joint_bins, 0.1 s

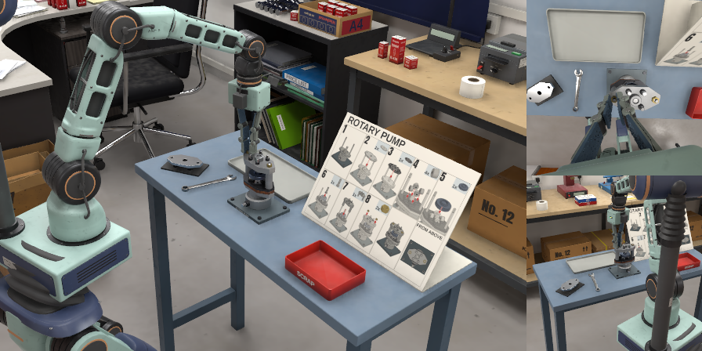R joints 17 18 -4 94 1 67 -24, 484 -167 172, 1 0 -100, 4 -100 0, 12. Torso joints 286. Base. Camera -782 -1147 981, 70 52 -49, 60 -80 2

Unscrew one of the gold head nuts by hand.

134 128 135 128 126 128 84 12 128 128 128 128
